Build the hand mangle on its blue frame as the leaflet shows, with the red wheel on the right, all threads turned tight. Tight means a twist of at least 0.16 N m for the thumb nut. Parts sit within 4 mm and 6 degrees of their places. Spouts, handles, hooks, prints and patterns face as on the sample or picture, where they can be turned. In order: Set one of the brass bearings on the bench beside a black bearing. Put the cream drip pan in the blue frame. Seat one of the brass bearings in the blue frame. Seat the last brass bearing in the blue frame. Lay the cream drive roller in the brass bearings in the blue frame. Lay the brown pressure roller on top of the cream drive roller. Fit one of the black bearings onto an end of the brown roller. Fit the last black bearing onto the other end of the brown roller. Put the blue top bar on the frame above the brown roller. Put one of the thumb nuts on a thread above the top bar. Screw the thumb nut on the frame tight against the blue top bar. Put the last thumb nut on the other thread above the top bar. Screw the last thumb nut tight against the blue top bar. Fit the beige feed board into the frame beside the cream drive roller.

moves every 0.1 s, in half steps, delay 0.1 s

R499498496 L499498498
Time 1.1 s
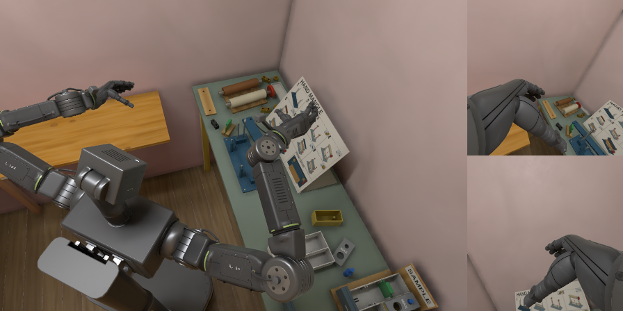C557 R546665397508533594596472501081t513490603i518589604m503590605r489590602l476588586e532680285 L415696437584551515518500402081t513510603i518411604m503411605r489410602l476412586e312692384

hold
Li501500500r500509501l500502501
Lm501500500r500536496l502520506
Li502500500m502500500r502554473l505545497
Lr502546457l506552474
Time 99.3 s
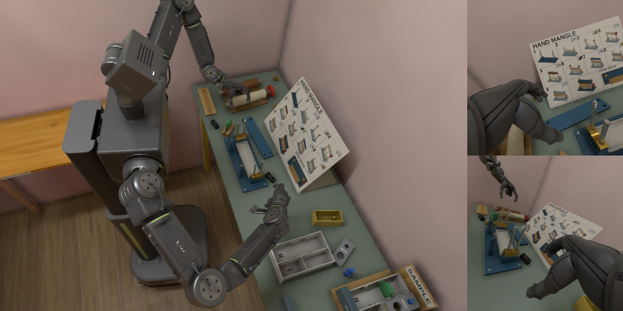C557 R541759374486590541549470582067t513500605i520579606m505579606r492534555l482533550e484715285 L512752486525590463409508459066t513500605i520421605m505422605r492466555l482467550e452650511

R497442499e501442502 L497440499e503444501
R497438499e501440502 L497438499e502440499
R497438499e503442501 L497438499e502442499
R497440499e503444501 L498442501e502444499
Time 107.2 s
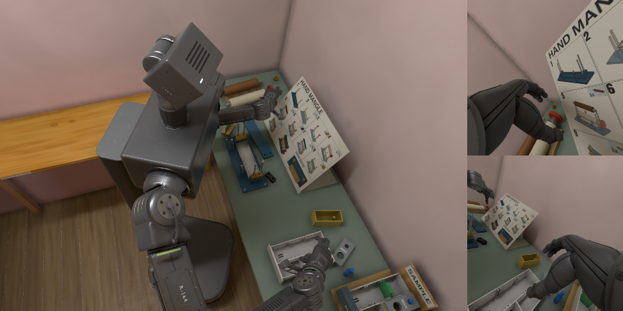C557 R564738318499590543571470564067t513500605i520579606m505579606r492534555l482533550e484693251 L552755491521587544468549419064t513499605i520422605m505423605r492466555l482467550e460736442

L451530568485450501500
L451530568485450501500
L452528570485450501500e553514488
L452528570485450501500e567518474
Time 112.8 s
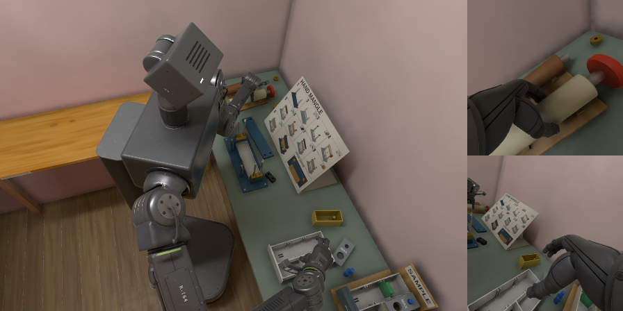C557 R564738318499590543571470564067t513500605i520579606m505579606r492534555l482533550e484693251 L527789528519598493538486409041t512489605i519435605m505435605r492466549l482467545e492738442

L497472499500502500500
L497456497502504499500i499521495r500499499l500499499
L495440493506510500500
L494432489511516500500
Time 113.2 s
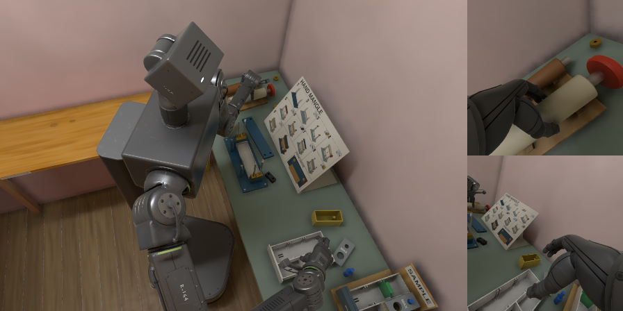C557 R564738318499590543571471564067t513500605i520579606m505579606r492534555l482533550e484693250 L527785528518598493537487408041t512489605i520435605m505435605r492465548l482466544e491738442

L492424484515524501500
L488424481517532500500
L489426476521538498500
L486430473523542500500
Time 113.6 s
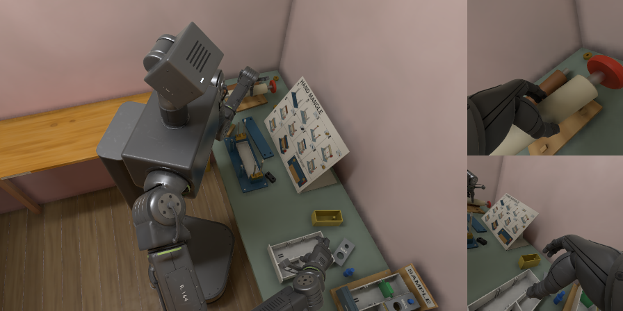C557 R564738318499590543571471564067t513500605i520579606m505579606r492534555l482533550e484693250 L526774526517598499524494403041t512489605i520435605m505435605r492464548l482466543e487739439

L485432472525544499500
L485432472525546499500
L485432472525546499500e415494485
L487432471525546499500e413490490
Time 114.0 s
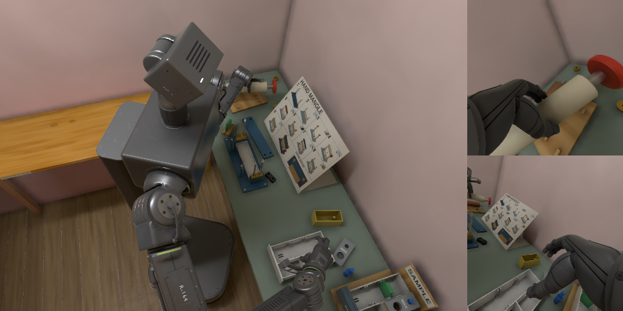C557 R564738318499590543571471564067t513500605i520579606m505579606r492534555l482533550e484693251 L524764522519598508500508400041t512489605i520435605m505435605r492464548l482466543e476740434

L490432469525546499500
L498430467523548500500
L510426460521548498500
L525420454518548497500
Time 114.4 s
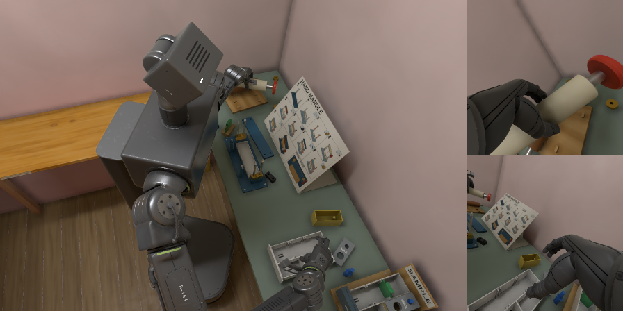C557 R564738318499590543571471564067t513500605i520579606m505579606r492534555l482533550e484693251 L523755518521597515478520405041t512489605i520435605m505435605r492464548l482466543e462739433

L542416448515548499500
L556412444512546498500
L558418446507542497500e468472562
L554428451506536498500e463462576
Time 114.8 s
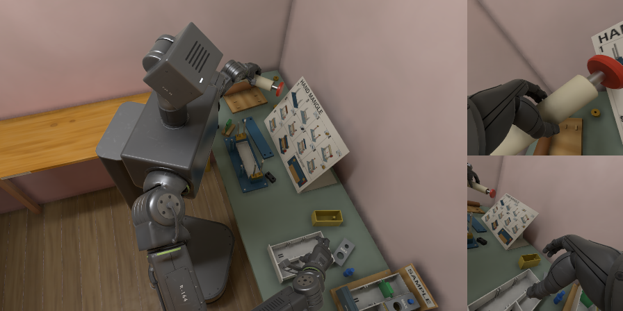C557 R564738318499590543571470564067t513500605i520579606m505579606r492534555l482533550e484693251 L531740509527595518452529417041t512489605i520435605m505435605r492464548l482466543e455736436

L543444462502528499500e464460574
L530460472502520499500e475466559
L517476483e486478537
hold
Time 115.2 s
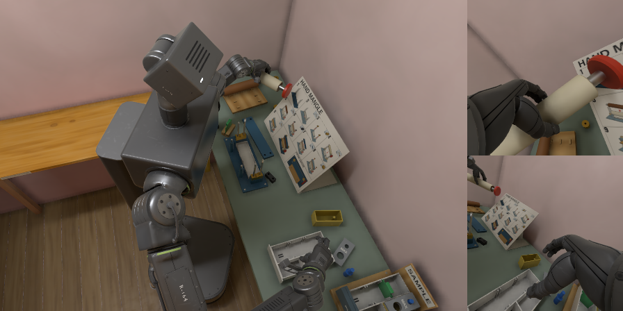C557 R564738318499590543571470564067t513500605i520579606m505579606r492534555l482533550e484693251 L538732503529594516440531426041t512489605i520435605m505435605r492464548l482466543e450730447

hold
hold
hold
hold
Lt503459485r500499499l500499499 B497499502
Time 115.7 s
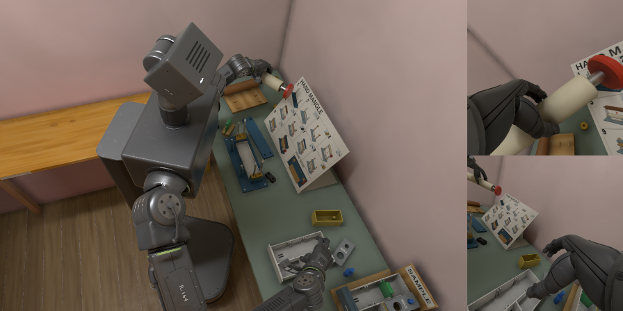C557 R564738318499590543571471564067t513500605i520579606m505579606r492534555l482533550e484693251 L539731502530594516439531427041t512489605i520435605m505435605r492464548l482466543e449729449

B487495506
B473490512
B460486517
B451482521
